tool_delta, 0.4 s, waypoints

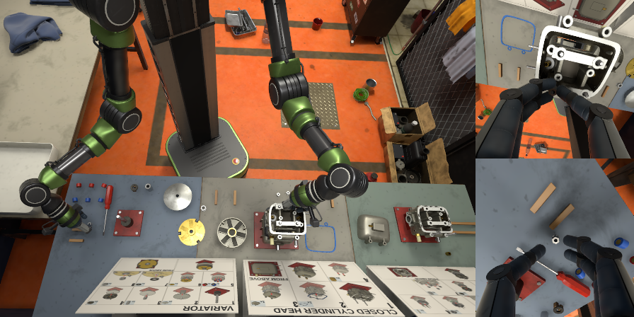R -520 1030 190, 0 100 0, -74 0 67, 25, tips 0 -22 145, 12 20 147, -12 20 147. L 219 829 208, 0 100 0, -99 0 -11, 1, tips 0 11 145, 12 -7 146, -12 -9 146. Base. Camera 1080, 4 91 41, 100 -4 0

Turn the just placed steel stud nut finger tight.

R499500499500500500501t500500501i500500500m500500500 L502498498501500418515t500506500i500491501m500493501 B500500499
